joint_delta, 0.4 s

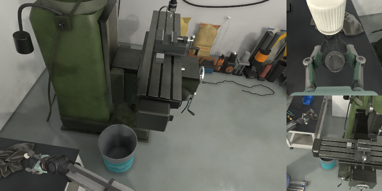R joints -69 70 169 187 34 -19 140, 353 902 751, 12 81 -57, 99 -14 0, 58. Torso joints 664. Base. Camera 39 352 1778, 66 3 -75, 12 -99 8

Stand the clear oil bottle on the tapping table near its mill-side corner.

R500497501501504502496496
